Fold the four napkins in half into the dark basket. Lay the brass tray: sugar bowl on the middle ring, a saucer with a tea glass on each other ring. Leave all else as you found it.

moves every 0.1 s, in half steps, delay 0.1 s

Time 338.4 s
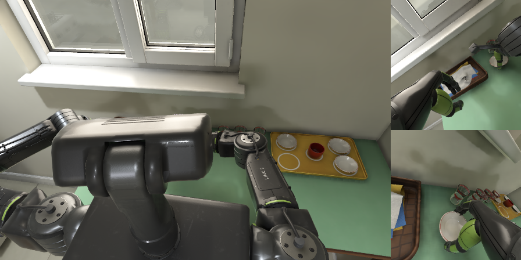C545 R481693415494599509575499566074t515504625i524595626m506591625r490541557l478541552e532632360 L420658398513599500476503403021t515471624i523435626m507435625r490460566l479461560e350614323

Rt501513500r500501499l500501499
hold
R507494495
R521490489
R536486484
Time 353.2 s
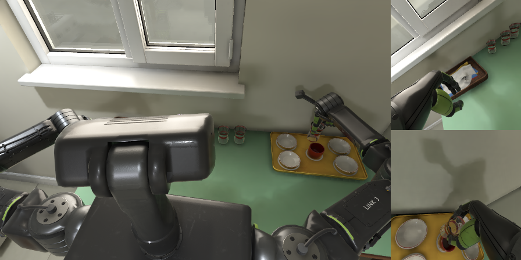C545 R613670417495600505572500569036t515520625i524571626m506571625r490543556l478541551e604616321 L420658398512599500476503403021t515471624i523435626m507435625r490460566l479461560e350614323

R582500492501506498500
R579502495501506498500
R576506498500506500500
R565510499501504498500
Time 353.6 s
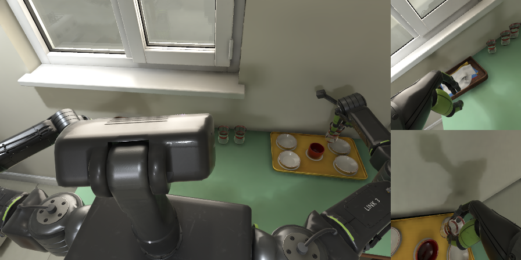C545 R630671415495600505576500565036t515520625i524571626m506571625r490543556l478541551e604617320 L420658398512599500476503403021t515471624i523435626m507435625r490460566l479461560e350614323

R551512500501504498500
R534514501
R521518500
R511520499
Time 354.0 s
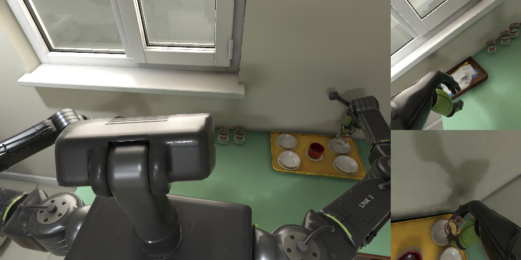C545 R641674416495600505577500564036t515520625i524571626m506571625r490543556l478541551e602619324 L420658398512599500476503403021t515471624i523435626m507435625r490460566l479461560e350614323

R507520498
R503512500
hold
R498496499
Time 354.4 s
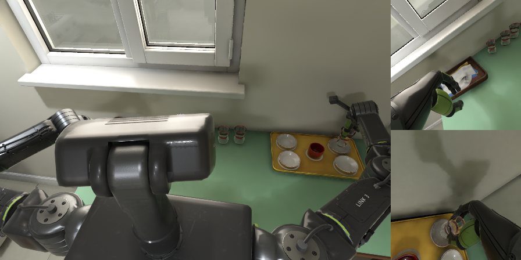C545 R642678416495600505577500564036t515520625i524571626m506571625r490543556l478541551e601621325 L420658398512599500476503403021t515471624i523435626m507435625r490460566l479461560e350614323

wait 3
R498496499
R496496499
hold
hold
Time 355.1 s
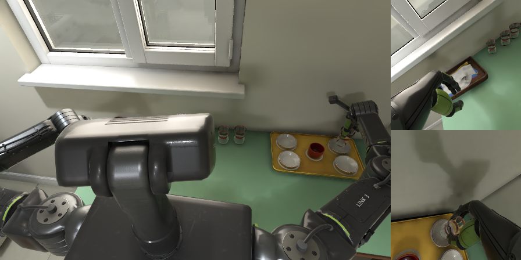C545 R642678416496600505577500564036t515520625i524571626m506571625r490543556l478541551e601621325 L420658398512599500476503403021t515471624i523435626m507435625r490460566l479461560e350614323

hold
R500500497
R500504497
R498510499
R497514497
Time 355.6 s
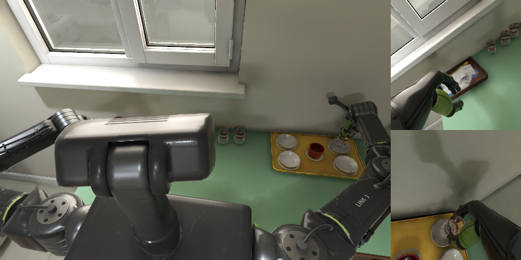C545 R642679416496600505577500564036t515520625i524571626m506571625r490543556l478541551e601621325 L420658398512599500476503403021t515471624i523435626m507435625r490460566l479461560e350614323

R497516497
R498516496
R500512497
R500506497
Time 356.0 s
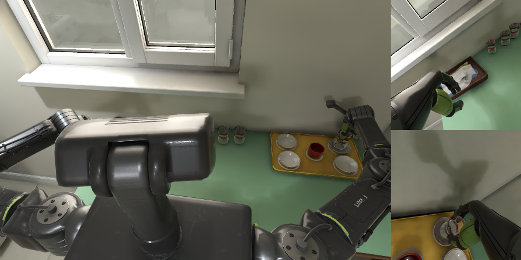C545 R641683416496600505577500564036t515520625i524571626m506571625r490543556l478541551e601623326 L420658398512599500476503403021t515471624i523435626m507435625r490460566l479461560e350614323

R498502499t502512498l500501500
hold
hold
hold
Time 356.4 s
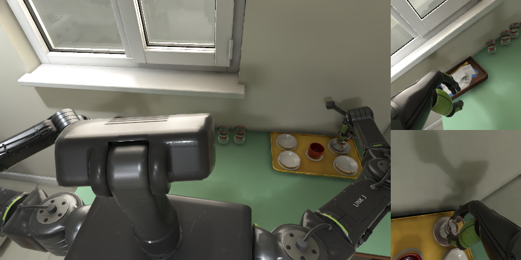C545 R642684416496600505577500564036t516520625i524571626m506571625r490543556l478542551e601624326 L420658398512599500476503403021t515471624i523435626m507435625r490460566l479461560e350614323

Rt500506499i500497499m500497499
Rt499500500i500499500m500500501
Rt500498500i500502500m500502500
Rt500496500i500504500m500504500
Rt500491500i500512500m500512499r500499502l500499501
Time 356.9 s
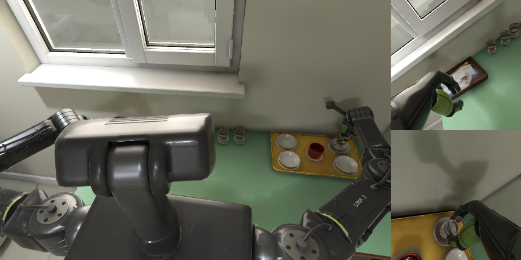C545 R641684416496600505577500564039t515518625i524571626m506572626r490543556l478542551e601624326 L420658398512599500476503403021t515471624i523435626m507435625r490460566l479461560e350614323

Rt500487500i500515500m500514500r500497504l501498505
Rt500492500i500511500r500499505l500499503
Rr500499503l501498504
Rr500501504l501498503
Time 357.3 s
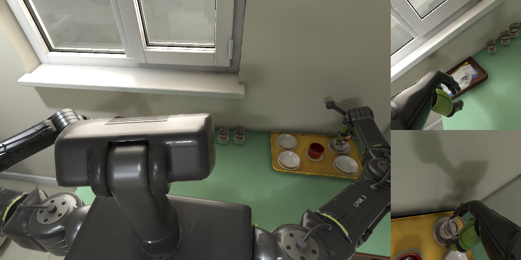C545 R641684416496600505577500564064t515507625i524586626m506585626r490541560l478540554e601624326 L420658398512599500476503403021t515471624i523435626m507435625r490460566l479461560e350614323

hold
Rr500501503l500500502
Rr500500502
Rl500500501
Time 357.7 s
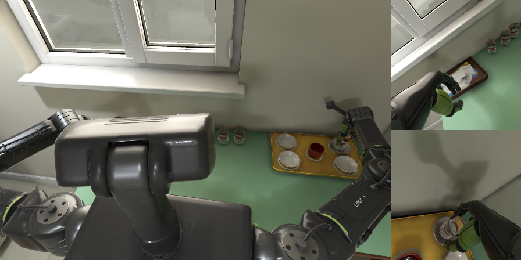C545 R641684416496600505577500564065t515506625i524587626m506587626r490542564l478538558e601624326 L420658398512599500476503403021t515471624i523435626m507435625r490460566l479461560e350614323

Rr500499501l501500501
Rr500499501
R500490497l500501501
R500478497r500499501
R500468497
R498462499
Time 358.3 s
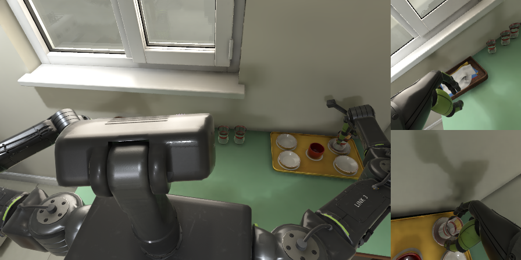C545 R642682416496600505577500564065t515506625i524587626m506587626r490540566l478539559e601623325 L420658398512599500476503403021t515471624i523435626m507435625r490460566l479461560e350614323

R498462499
R498464499
R500474497
R500486497
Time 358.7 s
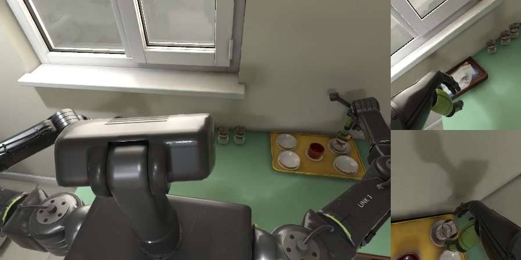C545 R641674416496600506577500564065t516506625i524587626m506587626r490540566l478539560e602620324 L420658398512599500476503403021t515471624i523435626m507435625r490460566l479461560e350614323

hold
hold
hold
R485496492t499499500i500502500m500502500e506490490
R470494489
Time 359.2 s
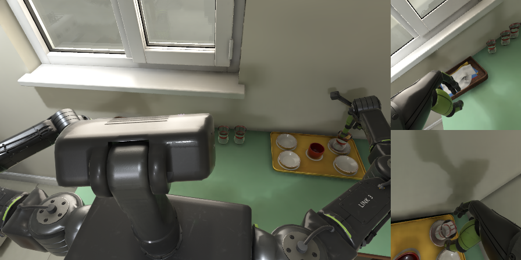C545 R642673416496600505577500564065t516506625i524587626m506587626r490540566l478539560e602619324 L420658398512599500476503403021t515471624i523435626m507435625r490460566l479461560e350614323

R457492486
R447494485t500499500
R438494486
R431496487499498502500
